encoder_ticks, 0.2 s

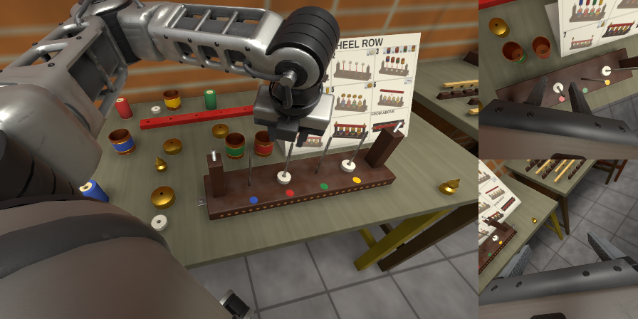R joints 86 93 -58 130 -95 72 32, 412 -339 1019, 70 10 -71, 15 -99 0, 110. L joints 96 47 -88 128 -107 97 100, 410 171 900, 39 14 -91, 35 -94 1, 43. Torso joints 297. Base. Head 38 47. Camera 103 49 1170, 54 43 -73, 62 -79 0
3024,3108,1383,3531,971,2863,2409,110,3142,2578,1048,3505,833,3151,3187,43,297,0,0,2048,2484,2577

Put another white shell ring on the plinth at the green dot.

3024,3108,1384,3531,971,2863,2409,110,3189,2648,1096,3483,899,3172,3084,43,297,0,0,2048,2483,2577
